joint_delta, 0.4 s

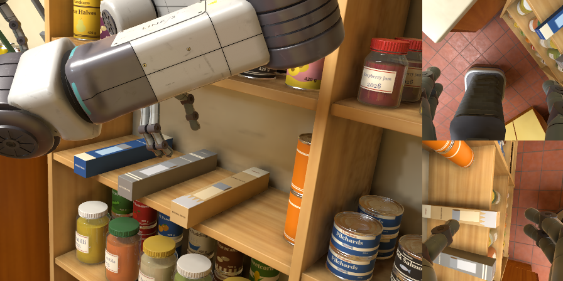R joints 48 119 -22 132 -86 96 67, 344 -469 1010, 1 -43 -90, -76 58 -29, 84, tips 0 -52 146, 12 49 147, -12 49 147. L joints 154 1 -115 79 144 -84 153, 562 -62 1122, 0 0 -100, 0 -100 0, 126, tips 0 75 145, 12 -74 147, -12 -74 147. Torso joints 167. Camera -490 -424 1279, 94 -12 -31, -10 -99 9

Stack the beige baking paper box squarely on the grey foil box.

R394475493537266412301493t500503500i500499500m500499500
